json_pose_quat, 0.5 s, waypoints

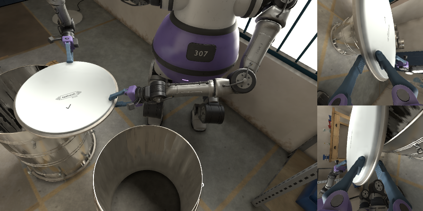R 88 -618 593, 87 25 -43, -40 -17 -90, 27. L 311 -345 594, -4 -89 -46, -10 -46 88, 28. Camera 863 -157 1305, -61 0 -79, -7 100 6
{"right": {"position": [0.088, -0.618, 0.593], "rotation": [0.418, -0.690, 0.489, -0.332], "gripper": 0.027}, "left": {"position": [0.311, -0.345, 0.594], "rotation": [0.518, 0.854, -0.053, 0.011], "gripper": 0.028}}

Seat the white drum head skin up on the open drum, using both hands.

{"right": {"position": [0.086, -0.623, 0.588], "rotation": [0.400, -0.699, 0.490, -0.334], "gripper": 0.000}, "left": {"position": [0.307, -0.350, 0.591], "rotation": [0.513, 0.856, -0.063, 0.015], "gripper": 0.000}}
